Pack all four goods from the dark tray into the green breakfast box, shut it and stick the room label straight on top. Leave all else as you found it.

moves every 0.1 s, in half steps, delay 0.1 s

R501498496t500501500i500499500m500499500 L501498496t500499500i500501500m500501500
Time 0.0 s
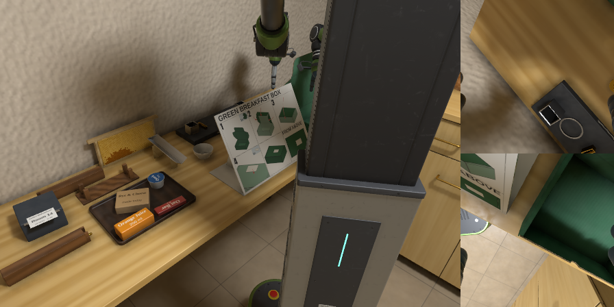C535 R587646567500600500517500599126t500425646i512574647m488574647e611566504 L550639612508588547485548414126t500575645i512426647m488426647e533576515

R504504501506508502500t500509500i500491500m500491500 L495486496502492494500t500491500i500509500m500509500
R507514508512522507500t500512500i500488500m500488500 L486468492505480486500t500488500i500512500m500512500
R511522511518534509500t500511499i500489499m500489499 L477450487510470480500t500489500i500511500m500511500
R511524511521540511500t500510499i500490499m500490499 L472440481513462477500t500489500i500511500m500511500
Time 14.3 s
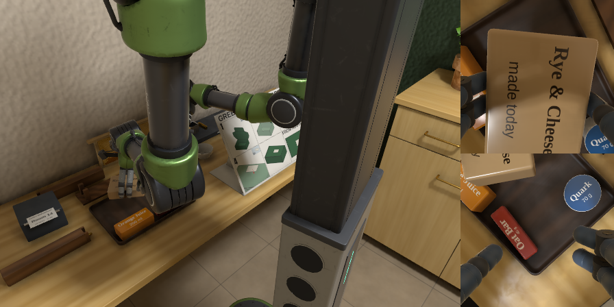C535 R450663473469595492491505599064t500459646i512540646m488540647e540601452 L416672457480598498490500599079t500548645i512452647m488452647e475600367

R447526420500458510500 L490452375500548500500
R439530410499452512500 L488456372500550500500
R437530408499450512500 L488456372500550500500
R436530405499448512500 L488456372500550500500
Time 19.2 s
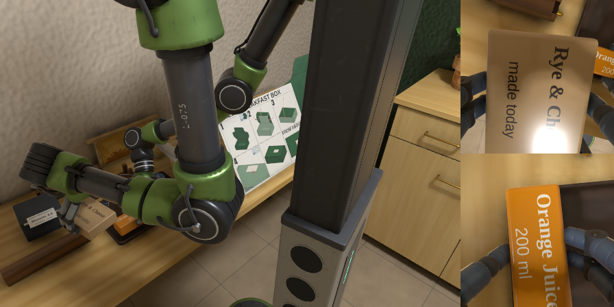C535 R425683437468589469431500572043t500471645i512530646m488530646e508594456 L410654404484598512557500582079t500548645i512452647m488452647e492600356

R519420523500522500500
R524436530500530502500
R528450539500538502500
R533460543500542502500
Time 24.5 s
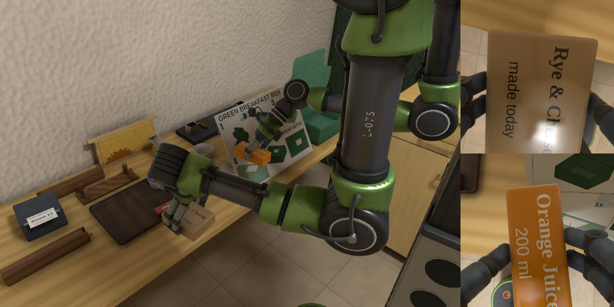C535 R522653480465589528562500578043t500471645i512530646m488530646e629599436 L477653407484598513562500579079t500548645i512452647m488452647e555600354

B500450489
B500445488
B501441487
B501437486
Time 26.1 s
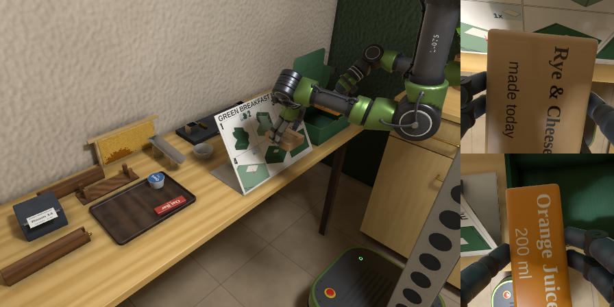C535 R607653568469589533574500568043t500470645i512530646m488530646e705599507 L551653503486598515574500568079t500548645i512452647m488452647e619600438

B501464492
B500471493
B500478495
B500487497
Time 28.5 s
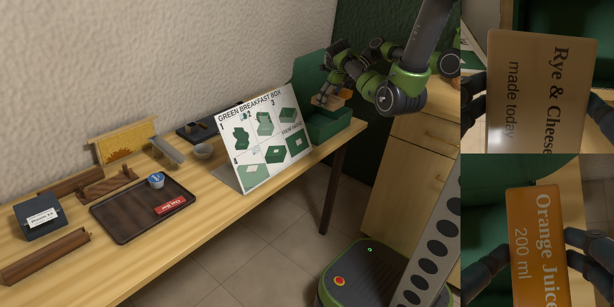C535 R629661617468589533573501569043t500470645i512530646m488530646e698601534 L603651571485598514573501569079t500548645i512452647m488452647e616600466

L480564592
L455584581
L453600559
L461610539
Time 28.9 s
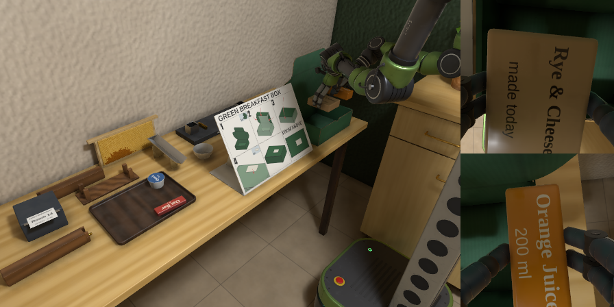C535 R629661617468589533573501569043t500470645i512530646m488530646e699601534 L600661583485598514573501568079t500548645i512452647m488452647e614598477

L476618518
L488620506502498500500
L496618498
L498610496
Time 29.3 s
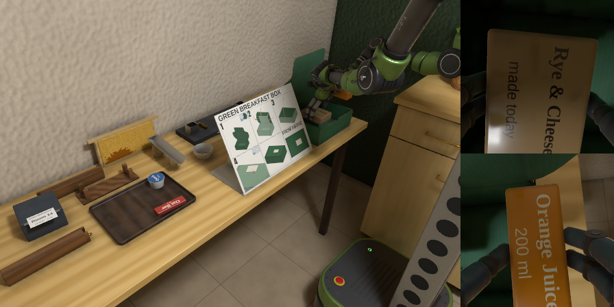C535 R629661616468589533573500569043t500470645i512530646m488530646e699601534 L596681587486598514573501569079t500548645i512452647m488452647e610594489

L498590496
L498566494t500487500i500510500m500510500
L498538494t500496500i500503500m500503500
Lt500501500i500499500m500499500
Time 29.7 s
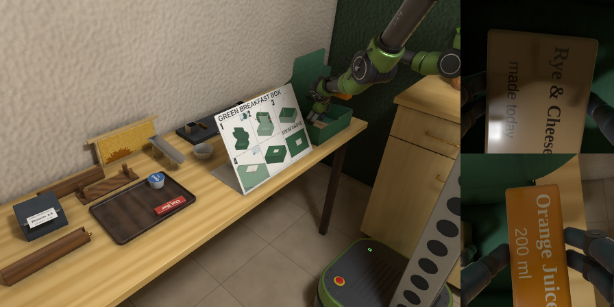C535 R629661616468589533573501569043t500470645i512530646m488530646e699601534 L596693587486598514572500569079t500549645i512452647m488452647e609591496

Lt500502500i500498500m500498500
Lt500503500i500497500m500497500
Lt500504500i500496500m500496500
L500498498t500508500i500493500m500493500
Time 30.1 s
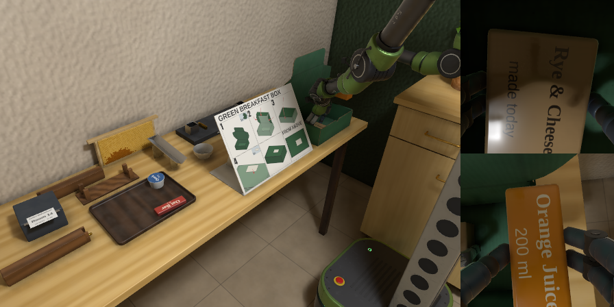C535 R629661616468589533573501569043t500470645i512530646m488530646e699601534 L596695587486598515572500569087t500552645i512449647m488449647e608590498

Lt500506500i500495500m500495500
Lt500503500
hold
hold
hold
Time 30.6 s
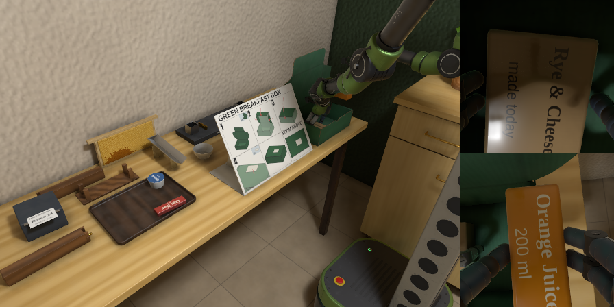C535 R629661616468589533573501569043t500470645i512530646m488530646e699601534 L596695587486598515572500569097t500558645i512444647m488444647e608590498

L502492496
L502476498
L502452498
L500414498
L500380496
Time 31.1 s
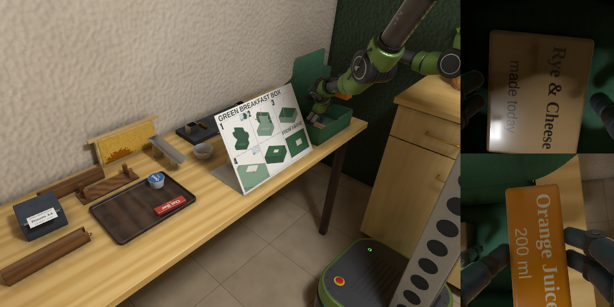C535 R629661616468589533573501569043t500470645i512530646m488530646e699601534 L596691587486598515572500569097t500558645i512444647m488444647e609592493

L506360490502500502500
L514354480
L529358463504500504500
L545366447506502506500
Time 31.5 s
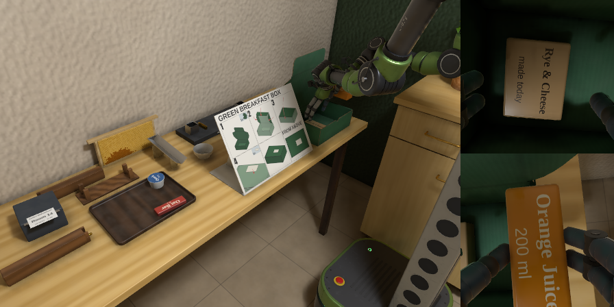C535 R629661616468589533573501569043t500470645i512530646m488530646e699601534 L597670586485598516572500569097t500558645i512444647m488444647e613597481

L561374435506502508500
R496498492 L569378427508502508500
R469504471 L571378423508502508500
R441512445 L569382421508502508500t500495500i500504500m500504500
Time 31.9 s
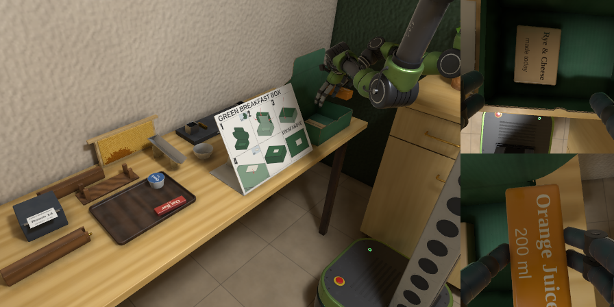C535 R628661616468589533573501569043t500470645i512530646m488530646e699601534 L606651577481596520573500568097t500558645i512444647m488444647e617600466

R423524429 L555392423508502508500t500492500
R423536429 L535410425508502508500t500494500
R439554445 L491444432508502508500i500503500m500503500
R459574463 L447480437508502508500t500495500i500505500m500505500
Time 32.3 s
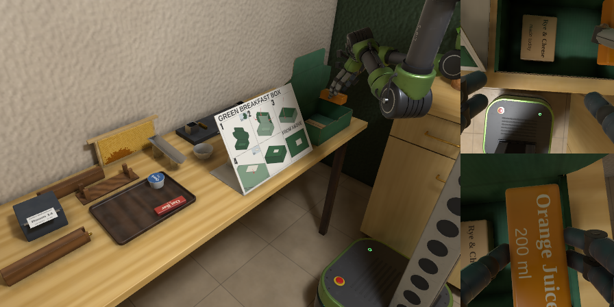C535 R617666607469589533573500569043t500470645i512530646m488530646e698601532 L614634565477594525574500567087t500551645i512447647m488447647e619601454

R480590478 L405512444508500508500i500505500m500505500
R492600490 L381532446506500506500i500505500m500505500
R498600494 L369542446506500506500t500494500i500504500m500504500
R502590496 L365546446506502508500t500499500i500502500m500502500
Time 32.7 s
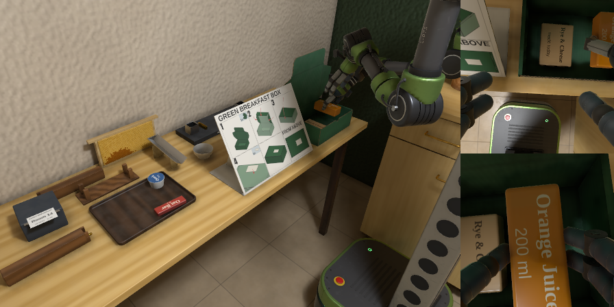C535 R613680603469589533573500569043t500470645i512530646m488530646e695600536 L600635557474592529574500567077t500547645i512453647m488453647e621600446

R502572498 L363548446508502508500t500501500
R504552498t500510499i500490498m500490498 L363548446508502508500
R502530498t500503499i500497499m500497499 L363548446508500508500
R502514498t500499500i500501500m500501500 L369544448508500508500
